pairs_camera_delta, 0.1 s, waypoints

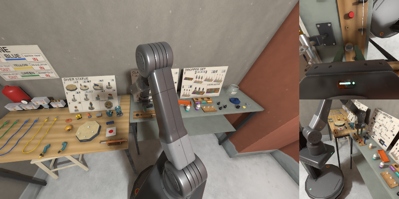R -38 76 848, 0 74 67, 11 67 -74, 35. Base. Head 36 42. Camera 681, 0 -74 -67

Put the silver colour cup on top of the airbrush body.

position x=+0 y=+10 z=+9 rotation rx=+0.1 ry=-0.1 rz=+0.1 | base forward=+0 left=+0 turn_left=+0.0 | head pan=-0.4 tilt=-0.3
